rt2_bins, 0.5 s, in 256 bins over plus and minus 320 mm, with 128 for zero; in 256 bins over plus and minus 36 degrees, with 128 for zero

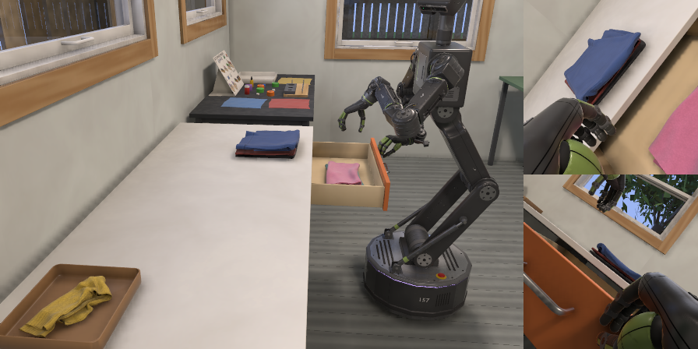R 203 -121 742, 62 31 -72, 64 34 69, 6, tips 15 36 125, 21 57 126, 4 57 125, -12 56 121, -27 60 110. L 385 134 944, 2 7 -100, -96 28 0, 55, tips 15 -12 124, 21 -81 125, 4 -82 125, -13 -82 122, -27 -84 110. Base. Camera 515 2147 1534, 12 -92 -38, -99 -13 0

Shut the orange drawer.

0 140 128 127 130 123 122 238 128 128 128 128 128 128 128 128 128 128 129 129 128 128 128 128 128 128 128 128 128 110 128 128 128 128 128 128 128 128 128 128 128 128 128 128 128 128 128 128
